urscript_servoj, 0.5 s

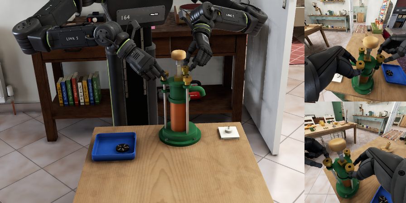R joints 62 47 -67 108 68 -45 61, 535 -52 221, -13 63 -76, 98 19 0, 10, tips 11 23 105, 13 55 105, 5 37 62, -8 34 55, -18 33 50. L joints 51 44 -58 125 33 -67 97, 506 47 224, 13 -63 -77, -98 -19 0, 10, tips 12 -24 105, 12 -56 106, 6 -37 63, -9 -33 55, -18 -32 50. Torso joints 718. Base. Camera 1574 -374 649, -87 24 -43, 29 96 -4
servoj([1.0786, 0.8226, -1.1655, 1.8896, 1.1788, -0.7887, 1.0645]) # right
rq_move(222) # right
set_thumb([0.011, 0.023, 0.105]) # right
set_index([0.013, 0.055, 0.105]) # right
set_middle([0.005, 0.037, 0.062]) # right
set_ring([-0.008, 0.034, 0.055]) # right
set_little([-0.018, 0.033, 0.050]) # right
servoj([0.8840, 0.7620, -1.0186, 2.1874, 0.5838, -1.1719, 1.6990]) # left
rq_move(224) # left
set_thumb([0.012, -0.024, 0.105]) # left
set_index([0.012, -0.056, 0.106]) # left
set_middle([0.006, -0.037, 0.063]) # left
set_ring([-0.009, -0.033, 0.055]) # left
set_little([-0.018, -0.032, 0.050]) # left
set_torso([0.718])
set_base([0.000, 0.000, 0.0000])

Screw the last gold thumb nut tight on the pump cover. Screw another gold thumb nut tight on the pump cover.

servoj([1.0568, 0.8510, -1.1586, 1.9629, 1.1319, -0.7957, 1.1233]) # right
rq_move(225) # right
set_thumb([0.013, 0.025, 0.104]) # right
set_index([0.012, 0.055, 0.105]) # right
set_middle([0.005, 0.036, 0.062]) # right
servoj([0.9048, 0.7426, -1.0258, 2.1293, 0.6001, -1.1437, 1.6745]) # left
rq_move(223) # left
set_thumb([0.012, -0.023, 0.105]) # left
set_index([0.013, -0.054, 0.105]) # left
set_little([-0.017, -0.033, 0.050]) # left
set_base([0.000, 0.000, -0.0001])
